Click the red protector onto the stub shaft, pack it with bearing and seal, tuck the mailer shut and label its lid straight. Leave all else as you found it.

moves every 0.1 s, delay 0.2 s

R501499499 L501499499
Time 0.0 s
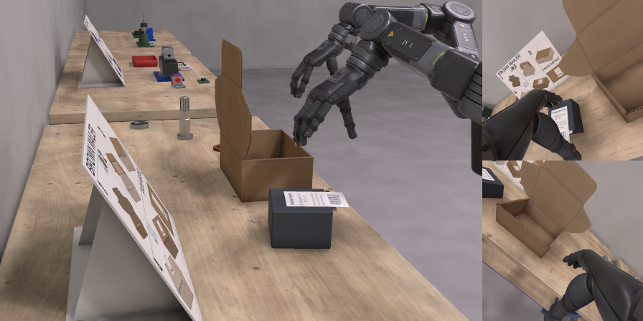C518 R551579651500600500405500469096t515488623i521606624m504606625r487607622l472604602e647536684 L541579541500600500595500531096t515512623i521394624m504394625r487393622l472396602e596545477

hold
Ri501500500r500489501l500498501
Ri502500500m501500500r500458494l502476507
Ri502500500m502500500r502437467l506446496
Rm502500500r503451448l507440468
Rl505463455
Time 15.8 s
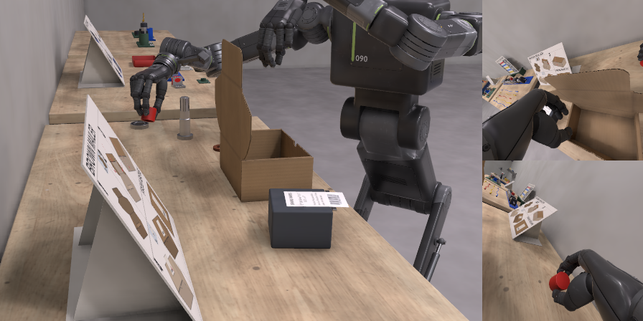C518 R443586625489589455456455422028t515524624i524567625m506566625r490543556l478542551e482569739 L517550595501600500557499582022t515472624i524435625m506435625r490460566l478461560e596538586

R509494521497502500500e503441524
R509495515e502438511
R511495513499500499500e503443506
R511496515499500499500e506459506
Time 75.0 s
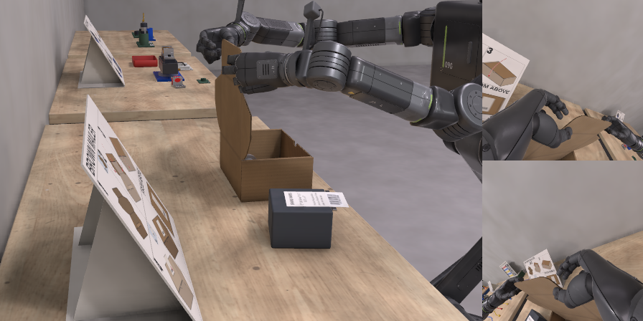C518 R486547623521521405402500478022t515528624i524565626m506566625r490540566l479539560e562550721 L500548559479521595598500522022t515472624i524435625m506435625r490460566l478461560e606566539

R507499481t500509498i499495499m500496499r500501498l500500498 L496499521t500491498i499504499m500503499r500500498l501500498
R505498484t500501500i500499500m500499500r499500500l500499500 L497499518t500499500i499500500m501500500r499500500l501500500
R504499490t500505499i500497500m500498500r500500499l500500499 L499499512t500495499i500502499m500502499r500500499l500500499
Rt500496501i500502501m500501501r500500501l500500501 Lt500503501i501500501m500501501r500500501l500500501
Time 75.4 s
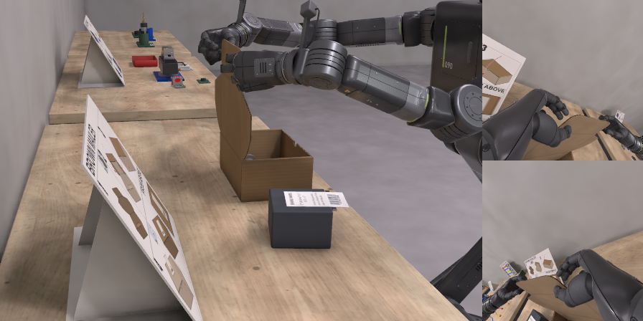C518 R487547618521521405402500478015t515533624i523562625m506563625r490540565l479539559e561550719 L499548564479521595598500522016t515468624i524436625m506436625r490460566l479461559e605567540

Rt500497501i500501501r500500501 Lt500499500i500501500m500501500
Rt500499501i500498500m500498500 Lt501494498i499503499m500503499r500499498l500500498
Rt500504501i500494500m500495500 Lt500497500i500504500m500504500r500500501l500500501
Rt500505500i500494500m500495500 Lr500500501l500500501
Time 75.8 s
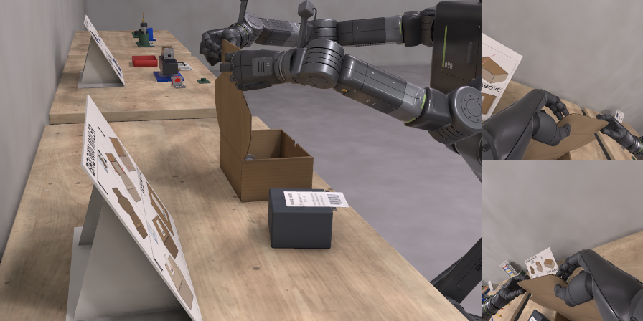C518 R488548615521521405402500478015t515533624i523562626m506563625r490540565l478539559e560549717 L499548567479521595598500522014t515466624i524437625m506438625r490460566l479461559e605567541

Rt500506500i500494500m500495500 Lt499501502i501502501m500503501
Rt500506500i500493500m500495500 Lt500499501i500504500m500504500
Rt500505500m500495500 Lt500497500i500505500m500505500
Rt500502499i500497499m500497500 Lt500495500i500505500m500505500
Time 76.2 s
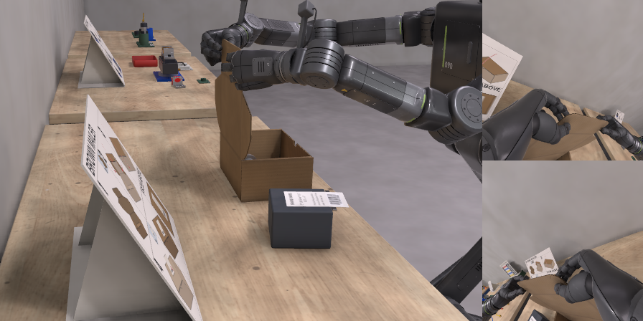C518 R488548615521521405402500478005t515537625i524556626m506557625r490540566l478539560e560549718 L499548567479521595598500522007t515464624i524441625m506442625r490460566l478461560e605567541

Rt500509497i499495498m500498499r500500499l500500499 Li500505500m500505500
Rt501516494i498493497m500496497r500500497l501500497 Lt500497499i499501499m500501499
Rt502521492i498493497m499494496 Lt501490496i499503498m499503497r500500498l500500498
Ri498493497r500500497l501501497 Lt502484493i498506497m499506496r500500497l501500497
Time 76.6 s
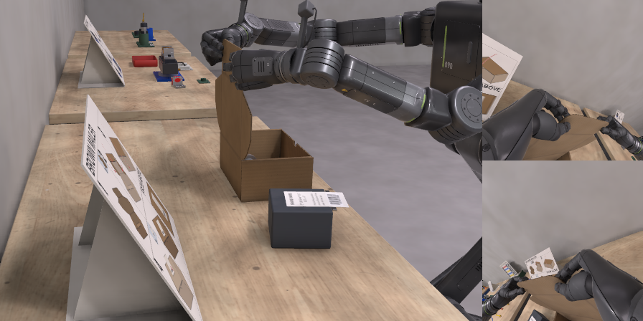C518 R488548615521521405402500478000t515538625i524552626m506553626r490540566l478539559e561549718 L499548567479521595598500522000t515462625i524446626m506447626r490460566l478461560e605567541

Rm499496497r500500497l501501497 Lt502483493m499507496r500500497
R502499500499500501500t502519493i498493497 L502498500500500501500i498507498m500508497r500500497l501499497
R504499501499500505500i498493497r500500497l500500498 L504499501499500505500i499507497r500500497
R507499502498500509500 L507499501498500509500r500500497l500500498
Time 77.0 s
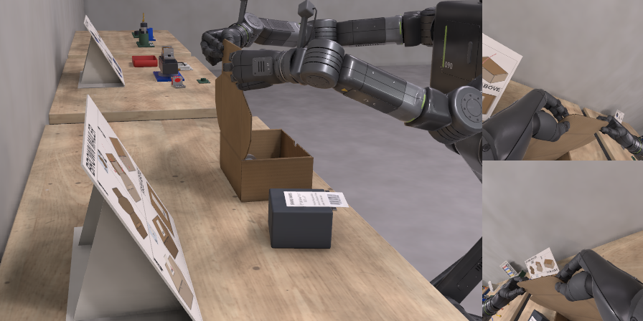C518 R488547615521521405402501478000t515539625i523551626m506552624r490540562l479540555e560549717 L499548567479521595598500522000t515460624i523447625m506446625r490460564l479461557e605567541

R510500502497500514500i499493496m500496498r500501497l500500498 L510499502496500514500m499507496r500500497l500500498
R512501503496500517500 L512500503496500517500
R513502503495500519500 L512501503496500518500r500499497l500499498
R512503503495500519500i497490496m500496499r500501499l500501499 L512503503496501518500
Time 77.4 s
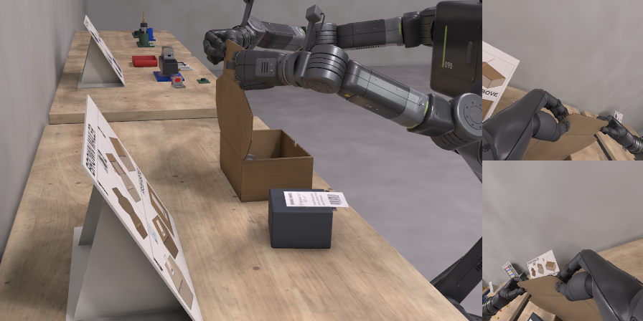C518 R490548616519521404403489478000t515539625i523552626m505552624r490540559l479540553e562554719 L501548568476521595597512522000t516460624i524447625m507447625r490460560l479460554e607572541

R511504503495500519500 L511504503495501518500
R510505502495500518500t500517493i496487495r500501499l500501499e511536490 L511505503495500518500t500485494r499499499l500499498
R510507502495500518500 L511507502496500519500
R509508502496500519500 L510509502496500518500t499486494i497510496r500499499
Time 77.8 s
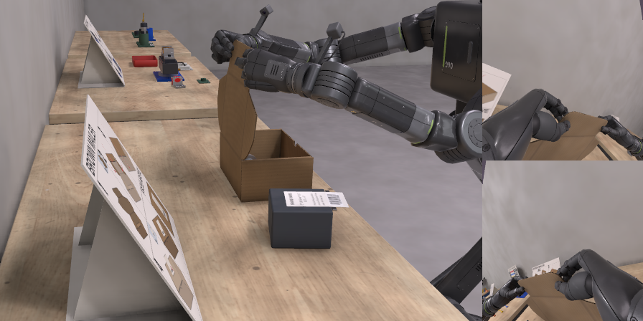C518 R494548617514520403409463480000t517541625i525555626m506552624r490541557l478541552e565567719 L505548569471519594591537520000t517459624i524445625m506448624r490459557l478459552e610580544

R508510502496500519500t498517493m500497498r499501499 L508510502495500518500
R507512501496500518500 L507512502495500518500t497487495i497511496r500498499
R505514501495500518500 L506514502495501518500
R504516501495500518500t496515494i496484494r500501500l500501500 L505515502495501518500
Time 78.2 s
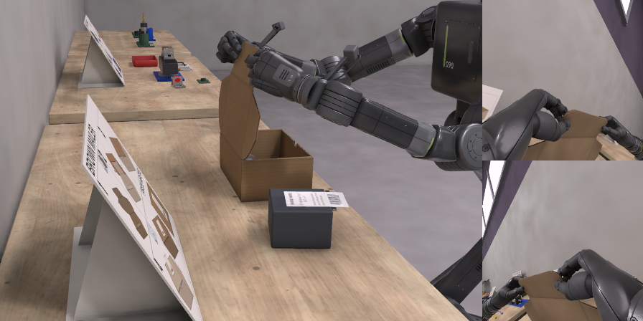C518 R498550618509517402422440483000t518541624i524556627m506552624r490542556l478541551e570580714 L509550569466516593578560518000t518458623i524444626m506448624r490458556l478458551e611587549

R503516501496500518500 L504516502495501517500
R503515501496500518500 L504515502495501517500
R503513501495500518500i498488495m500493497 L504513502495501518500
R503512501495500518500 L504512502496501517500
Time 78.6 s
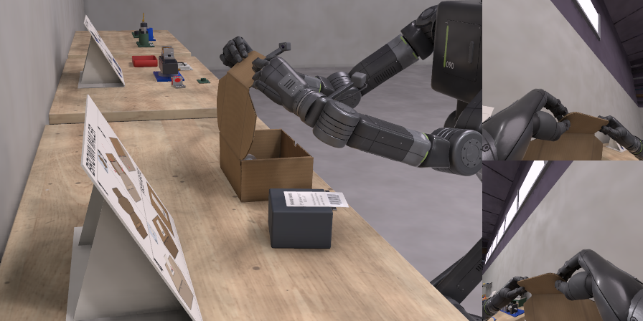C518 R501554618505513401440421487000t517542624i523554626m506555625r490543556l478542551e576590704 L511554570462512592560579514000t517458623i524445625m506445625r490457556l478458551e610590555

R502510501497500515500 L503510502497500514500t498487495i498508497m499511495
R501507500498500510500t499512495i498492497m499494497 L503507501497500509500t499490496i499506498m499509496
R500501500500500500500t500504499i499498499m499497499e498498502 L501501501499501501500t500496499i500501500m500503499
R498496500502500492500t500499500i500501500m499500500 L499497501501501493500t501500500i500499500m501500500e504500493
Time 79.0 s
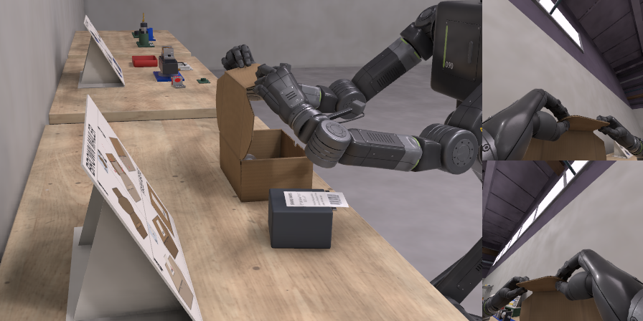C518 R502558618502508400461408491000t516541624i524553626m507556625r490543556l478542551e577593696 L512558570460508591539591510000t515459624i523447625m506444625r490457556l478458551e607590559

R497491500504499485500t500499500i500502500m500501500 L498493501503501486500t501501500i500498500m500499500
R496489499505499481500t500501500i499500500m500499500 L497491500504501482500t501499500i500500499m500501500
R495488500505500480500t500500499i500501500m500500499 L496489499505501481500t500500499i500500499m499501499
R493489503505501480500t500496500i500504500m500503500 L496490497505500481500t500503500i500497500m500498499
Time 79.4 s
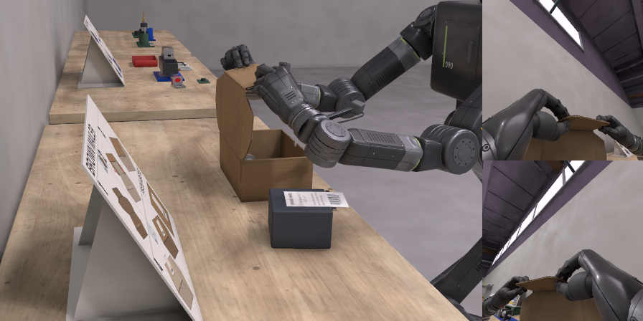C518 R501557618503510401454412490002t516539625i524555626m506558626r490543556l478542551e577592698 L512557570460509591544589510002t516460624i524445626m507442626r490457556l478458551e608590557

R492489506505500481500t500489499i500511499m500511499r500500503l500500502 L496490495504500482500t499510500i500490500m500491499r500502503l500501503
R491489510504500480500t499489500m500509500r500500504l501498505 L496490492504500482500t499510501i500489500m500491499r500501503
R490491518505501481500t499493500m500504500r500496505l501496504e489473535 L498490484504499482500t499508501m500495500r500502506l501502506
R490492525506501481500r500498505l501498504e490468540 L501491477504499481500i500499500m500500501r500501503l501501503
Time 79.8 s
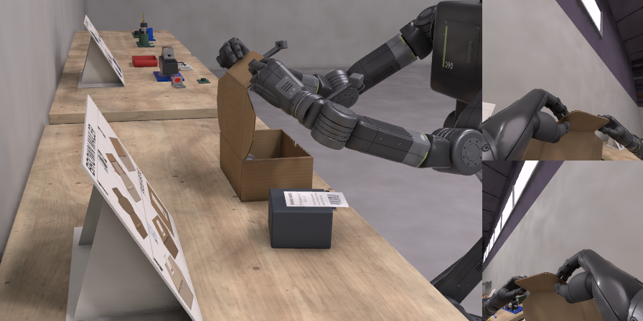C518 R498553619507515401432429484011t516535624i523559626m506562625r490543557l478542552e574587708 L510554569464514592566573515009t516463624i524440625m506439625r490457556l478459551e611589552

R491494525509503484500i501500500r500500503l500500503 L503493476502498482500t500502500m500501500
R493497520512506486500r500501503l500501503 L502495480499496483500i500502500m500501500r500500502l500500502
R494500517515508489500r500500502l500500502 L501497485495494484500l500500503
R494502515516509490500 L501498489493492485500r500500502l500500502
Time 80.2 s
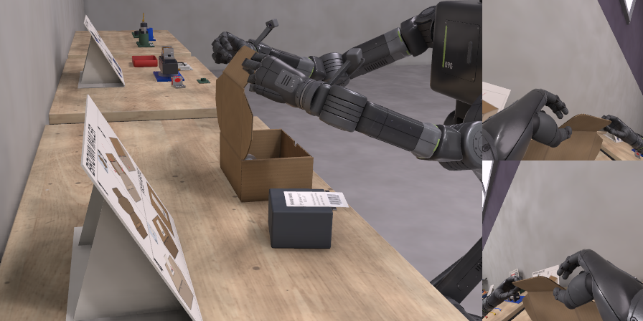C518 R494551627510521403415450481023t515528624i523566625m506566625r490541563l479539557e570575723 L509551561467519593583553518022t515471625i524434625m506434626r490459561l479460556e613583543

R493505513516509491500r500499501 L500500489491492486500r500500502l500500502
R492507511516509490500r500499501 L498502486491492486500r500500502
R491509509516509490500e496445503 L496507481491492486500
R490510507516509490500e496452495 L494512479492492487500r500501501
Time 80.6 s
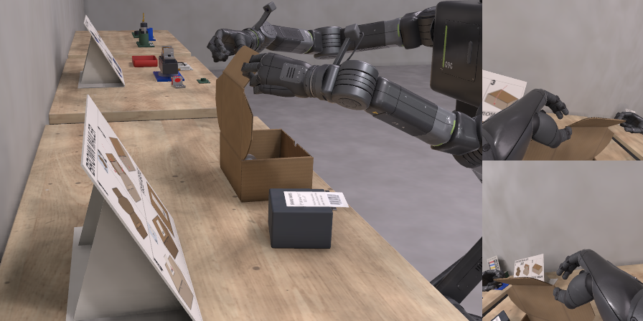C518 R491553633503540408407467483023t515528624i524565625m506566625r490541565l478539559e568554735 L509552555464534587590537523022t515472624i524435625m506434625r490459564l478461559e617577535

R490510506516510491500e496461490 L494512485492492486500r500501501
R492509503516509491500e495467484 L496508493491492486500
R493508501516509490500e494472480 L498505498490491486500
R495505499515509491500 L498504499490491486500
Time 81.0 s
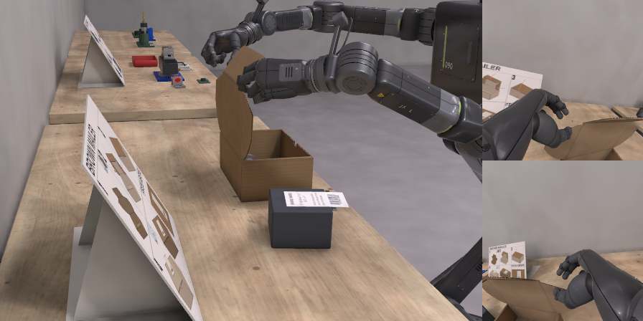C518 R486558637499558419402483490023t515528624i524565625m506566625r490540566l478539559e566534735 L506557548464551578593522529022t515472624i524435625m506434625r490460566l478461560e616570531

R497505499513508493500 L498507499491492485500
R498502498510506495500 L497505499492492486500
R499501499506503497500 L497504500493493489500
L499502500494495492500
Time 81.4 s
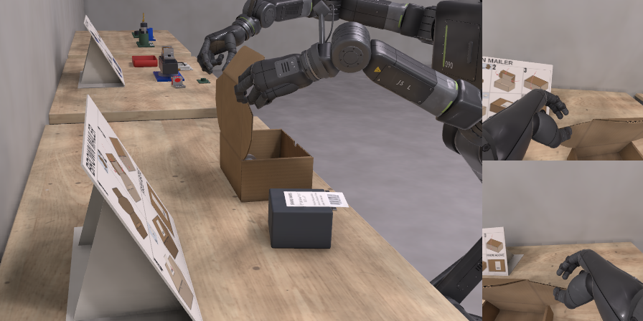C518 R484561637498573432400497500023t515528624i524565625m506566625r490540566l478539559e564525728 L505560546467568566592508538022t515472624i524435625m506434625r490460566l478461560e615563529

L500500500
hold
hold
hold
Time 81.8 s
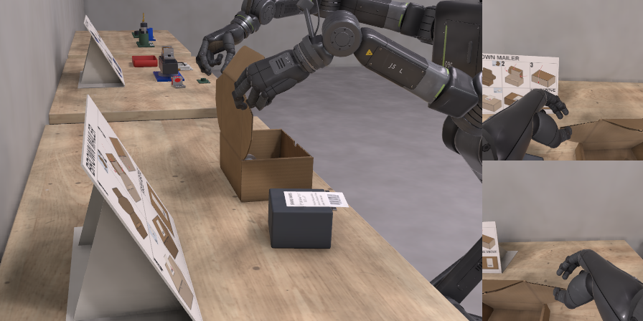C518 R483562637498577436400500503023t515528624i524565625m506566625r490540566l478539559e564523725 L504562545471576558589500545022t515472624i524435625m506434625r490460566l478461560e612559530

R503509498t500501500 L502509504t500499500m500501500
R504519496t501507499i499497500m500497499r500500499 L502518506500500501500t501493499i499503500m500503499r500500499l501500499
R504523495t500502500i500499500m500498500r500500501 L502522507t500498500i500502500m500502500r500499500l501500500
R503519495499500501500t500504499i500499499m500498499r500500501 L501519506t500497499m500502499r500499500e505509499
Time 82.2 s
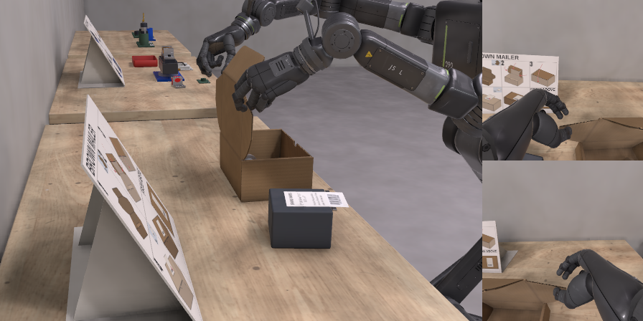C518 R484564637498577436400500503022t515529624i524565625m506566625r490540566l478539559e564524725 L504565546471577558589500545021t515471624i524435625m506435625r490460566l478461560e612559530

R503512497t501514496i499493498m499493498r500501498l501500499 L501512503t501488496i499506498m500507498r500500498l500500499
Rt500499500i500501500m499500500r500501500l501500501 Lt500499500i500501500m500501500r500501500l500501500
Rt501507498i499497500m500497499r500500499l500500499 Lt500494498i499504499m500503499r500500499l500500499
Rt501512496i499494499m500494498r500500497l500500497 Lt501489496i499506498m499506498r500500497l500500497
